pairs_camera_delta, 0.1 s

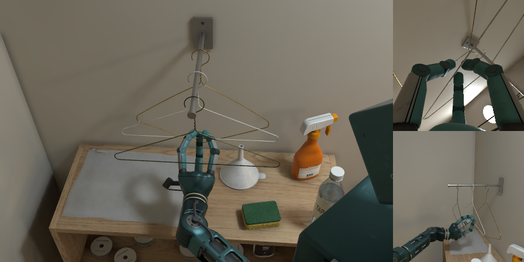R 7 13 1148, 6 -98 18, -7 -18 -98, 14, tips 0 -15 153, 12 7 153, -15 9 152. Camera 1038, -2 -71 -70

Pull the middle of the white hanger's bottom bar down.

position x=+0 y=+10 z=+9 rotation rx=-3.5 ry=-0.2 rz=+0.3 grip=-9 thumb thumb_x=+0 thumb_y=+5 thumb_z=+0 index index_x=-5 index_y=-3 index_z=+0 middle middle_x=+4 middle_y=-2 middle_z=+0
